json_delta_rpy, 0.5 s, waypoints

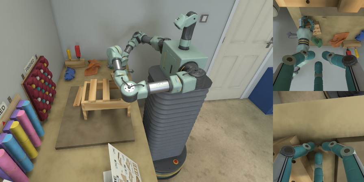R 340 -379 19, 0 1 -100, 63 77 1, 18, tips 0 -17 147, 14 9 146, -15 9 147. L 435 -217 305, -6 -69 -72, 89 29 -35, 18, tips 0 17 146, 15 -8 146, -15 -8 146. Base. Camera 555 828 900, -22 -75 -63, -97 24 6

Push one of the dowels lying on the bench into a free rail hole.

{"right": {"position": {"x": -0.4, "y": 0.6, "z": -5.9}, "rotation": {"roll": 0.0, "pitch": 0.0, "yaw": 0.4}, "grip": 0.08, "thumb": {"thumb_x": 0.0, "thumb_y": 4.5, "thumb_z": -0.2}, "index": {"index_x": -3.5, "index_y": -2.5, "index_z": 0.0}, "middle": {"middle_x": 4.0, "middle_y": -2.2, "middle_z": -0.2}}, "left": {"position": {"x": -0.5, "y": 0.1, "z": 0.0}, "thumb": {"thumb_x": 0.0, "thumb_y": 0.7, "thumb_z": -0.2}, "index": {"index_x": 0.3, "index_y": -0.7, "index_z": 0.0}, "middle": {"middle_x": 0.5, "middle_y": 0.4, "middle_z": 0.4}}, "base": {"forward": -0.1, "left": 0.0, "turn_left": 0.0}}
